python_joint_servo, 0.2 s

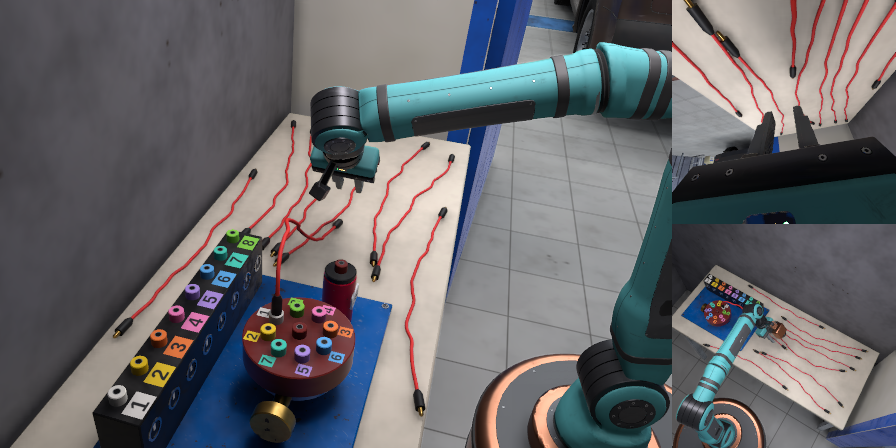R joints 0 0 106 -35 83 107, 628 -127 143, -10 -57 -81, 99 -17 0, 27. Base. Camera 600 834 704, 4 -83 -56, -99 -10 7
arm.servo_j([-0.001, 0.004, 1.845, -0.614, 1.442, 1.871])
arm.gripper.move(0.027)
base.move(0.000, 0.000, 0.000)

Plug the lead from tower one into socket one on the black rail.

arm.servo_j([0.068, 0.064, 1.855, -0.610, 1.386, 1.919])
